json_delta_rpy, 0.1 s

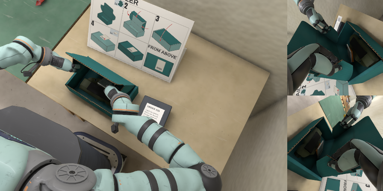R 350 -141 164, 40 -5 -91, 31 95 8, 0, tips 14 30 103, 18 39 104, 3 41 100. L 374 57 165, 41 -5 -91, -6 99 -9, 0, tips 13 -33 103, 17 -42 104, 4 -44 101. Camera 105 -354 1050, 30 13 -95, 42 -91 1

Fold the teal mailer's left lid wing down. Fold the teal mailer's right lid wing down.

{"right": {"position": {"x": -4.8, "y": -0.6, "z": -5.4}, "rotation": {"roll": -0.4, "pitch": -3.6, "yaw": 0.6}}, "left": {"position": {"x": -4.3, "y": 2.6, "z": -7.3}, "rotation": {"roll": -0.3, "pitch": -3.7, "yaw": -0.5}}}
